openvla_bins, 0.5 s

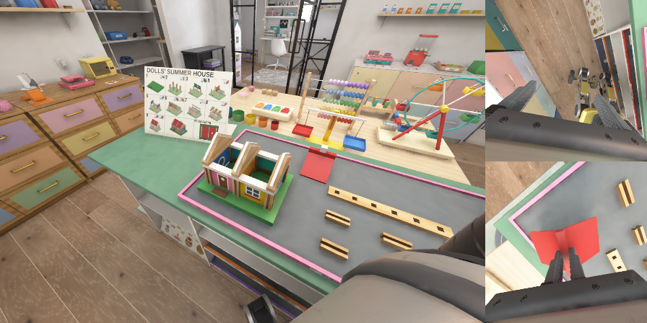R 700 81 357, 0 75 67, -75 44 -49, 13. L -378 112 52, 0 74 67, 91 -28 32, 110. Base. Head -25 42. Camera 436, 0 -74 -67

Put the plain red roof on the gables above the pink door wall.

57 102 127 128 120 121 1 128 128 128 128 128 128 255 128 128 128 128 128
